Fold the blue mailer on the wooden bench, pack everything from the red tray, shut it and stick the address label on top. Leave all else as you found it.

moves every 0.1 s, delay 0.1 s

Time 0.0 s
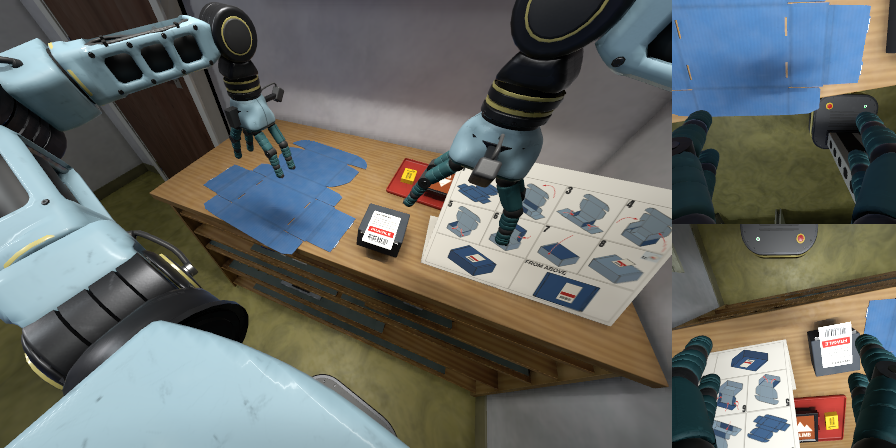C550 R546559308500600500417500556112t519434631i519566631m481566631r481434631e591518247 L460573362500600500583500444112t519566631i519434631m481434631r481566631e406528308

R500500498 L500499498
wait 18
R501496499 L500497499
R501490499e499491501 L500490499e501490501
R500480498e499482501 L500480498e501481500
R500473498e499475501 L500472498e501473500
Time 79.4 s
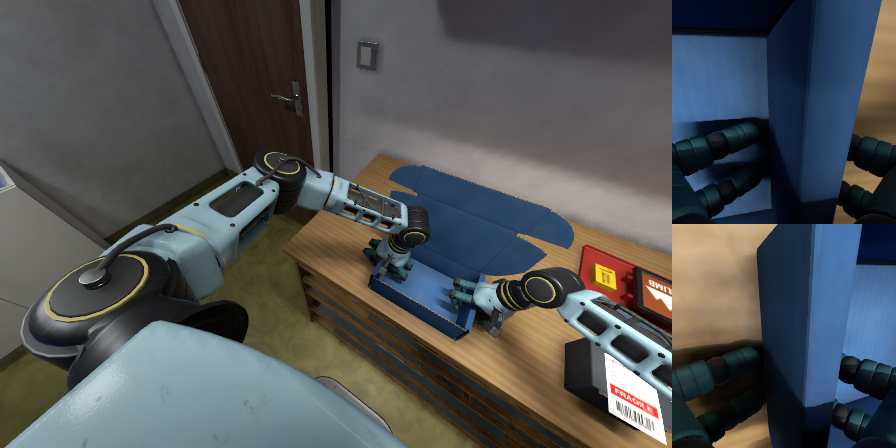C550 R584646304475595517421470554031t519476609i519524609m481524609r481476609e615570224 L536648336485598510419482555033t519524609i519475609m481475610r481524609e473565332

R499454499488500482500 L499453500493500490500
R498452496489500483500e494471523 L497448497493500490500e474479507
R491451485492500489500e499473510 L491446486495500493500
R484451472495500494500e505475495 L481448475
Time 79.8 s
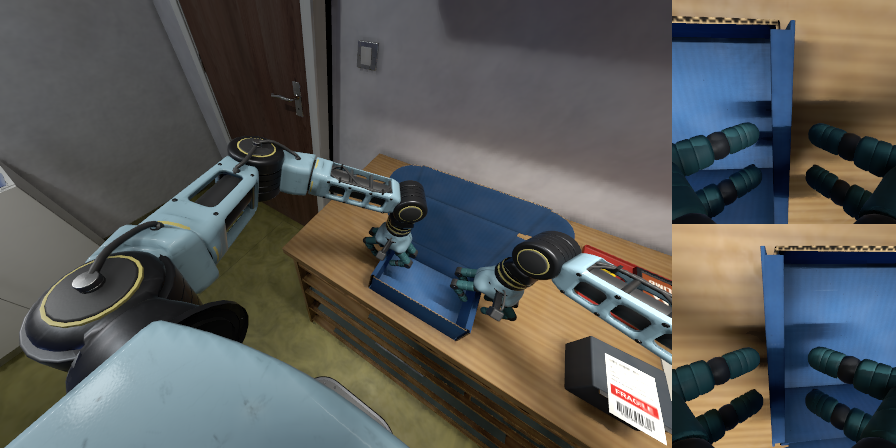C550 R584630303498600502417497556031t519476609i519524609m481524609r481476609e614559232 L536631336498600502417497556032t519524609i519476609m481476609r481524609e461557335

R484455457e512479477 L468453469
R489460447 L457458469
R495465440 L447464473
R499467437 L441467476
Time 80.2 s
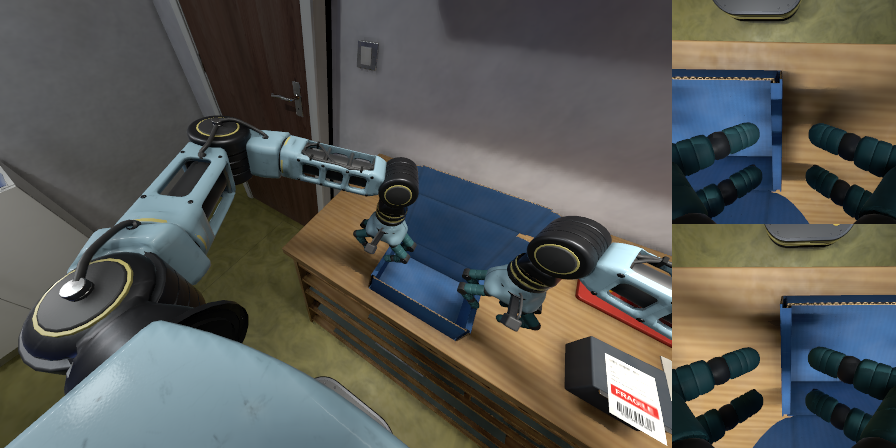C550 R580614289501600501417501556031t519476609i519524609m481524609r481476609e619552221 L525614326501600501417500556032t519524609i519476609m481476609r481524609e447550335

R501469435 L437470477
R501472439 L441472479
R501481457 L460481485
R500490478 L480491492
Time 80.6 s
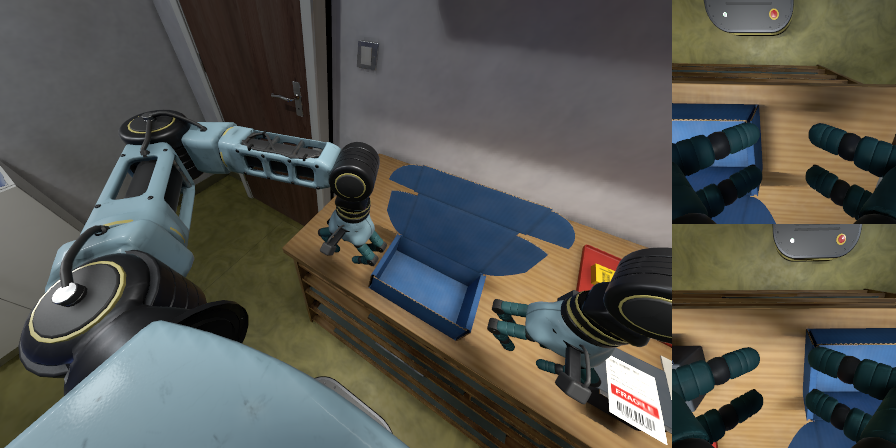C550 R580605270501600501417500556031t519476609i519524609m481524609r481476609e622550206 L507605319501600501417500556032t519524609i519476609m481476609r481524609e431548331

hold
hold
hold
Rt500499501i500501501m500501501r500499501
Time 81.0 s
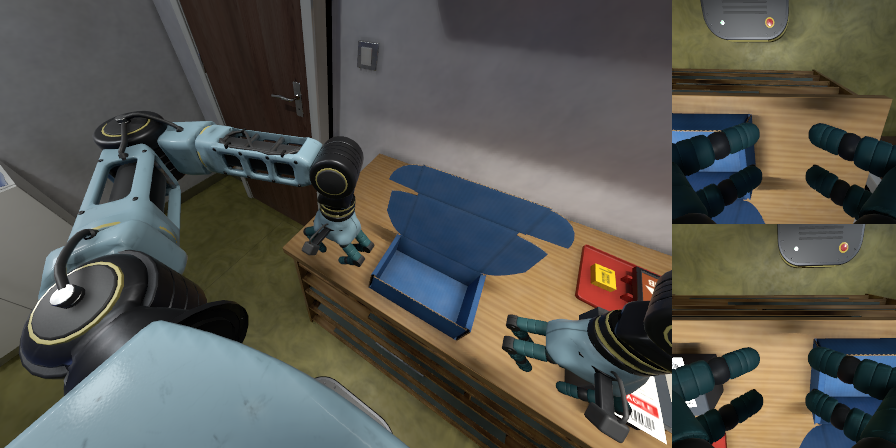C550 R580603265501600499417501556031t519476609i519524609m481524609r481476609e622549201 L502603318500600500417500556032t519524609i519476609m481476609r481524609e426548329

Rt500489509i500511509m500511509r500489509
Rt500470516i500535517m500535517r500464517
Rt500451512i500558509m500558509r500442509
Rt500442495i500559495m500559495r500441495
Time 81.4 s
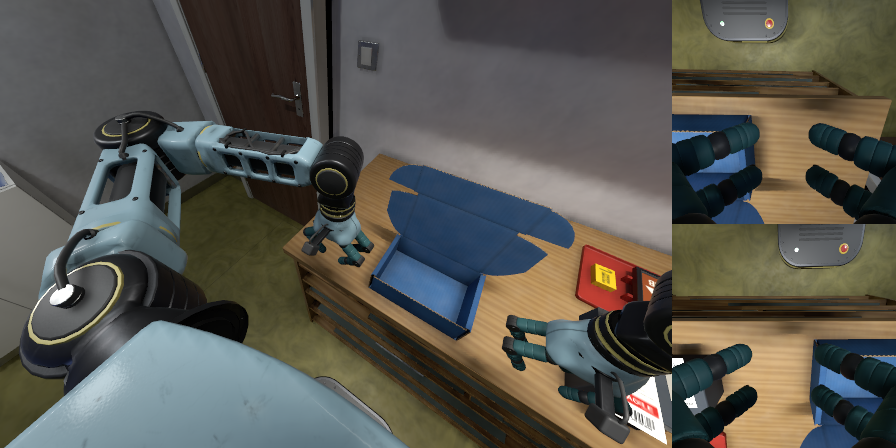C549 R580602265501600499417501556071t519456623i519543623m481543622r481457622e622549202 L502603318500600500417500556032t519524609i519476609m481476609r481524609e427548330

R500500499
Ri500519489m500520489r500480489
Rt500495495
Rt500498498
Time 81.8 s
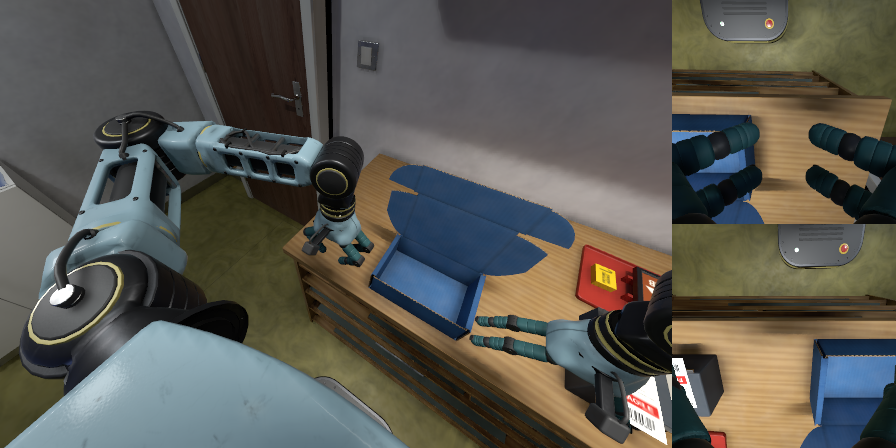C549 R580603265501600499417501556112t519407614i519592614m481593614r481408614e622549201 L502603318500600500417500556032t519524609i519476609m481476609r481524609e427548329

hold
Ri500501499 B498497505
B496492513
B493486522
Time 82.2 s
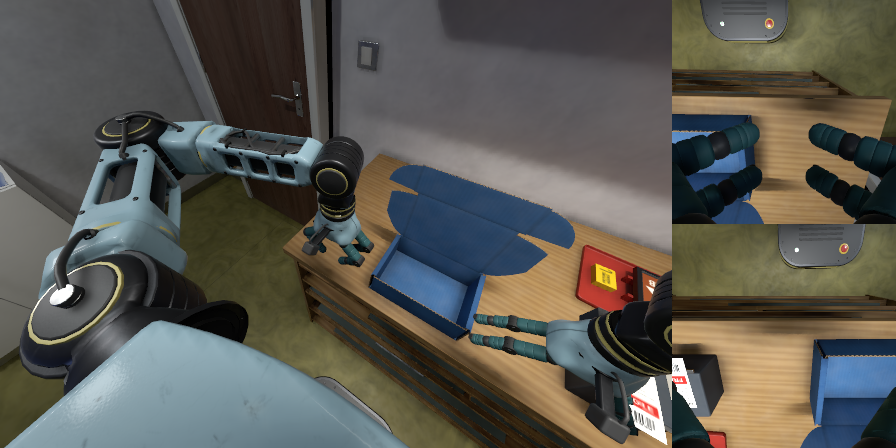C550 R580603265501600499417501556112t519405613i519593614m481595613r481405613e622549201 L502603317500600500417500556032t519524609i519476609m481476609r481524609e426548328

B491480530
B488475539
B486470547
B483465554
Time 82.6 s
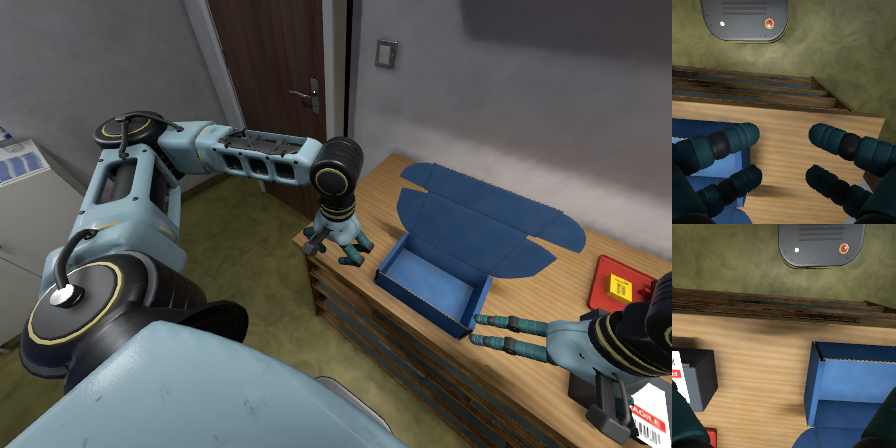C550 R580603264501600499417501556112t519405613i519593614m481595613r481405613e622549201 L502603317500600500417500556032t519524609i519476609m481476609r481524609e427548329

B482460560
B481457566
B479453572
B478450577
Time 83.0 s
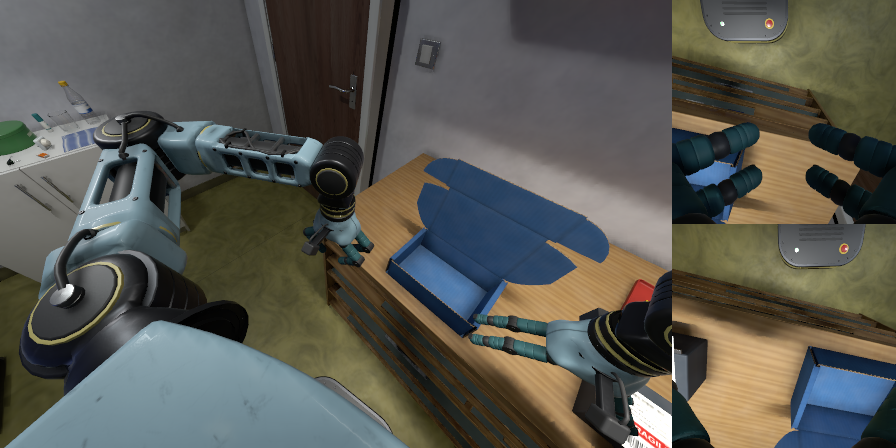C549 R580602265501600499417501556112t519405613i519593614m481595613r481405613e624549202 L502603318500600500417500556032t519524609i519476609m481476609r481524609e425548325

B477448580
B477446582
B476444584
B476444586
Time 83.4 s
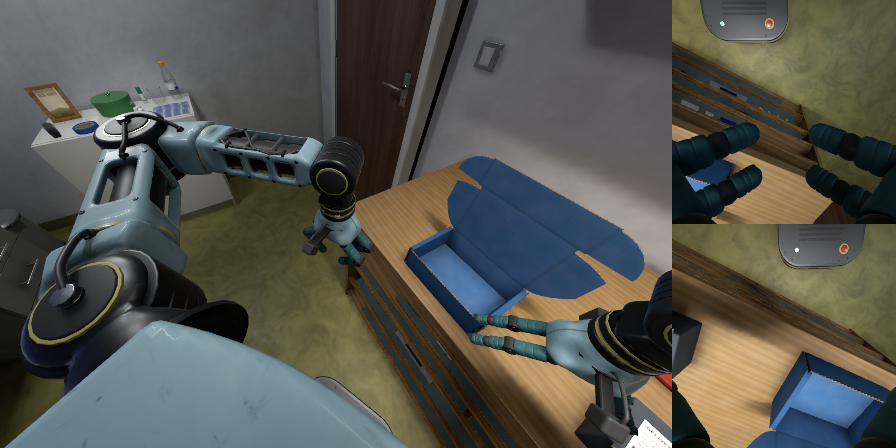C549 R580602265501600499417501556112t519405613i519593614m481595613r481405613e624549203 L502603318500600500417500556032t519524609i519476609m481476609r481524609e426548324

B476444586
B477445584
B477446582
B478448579
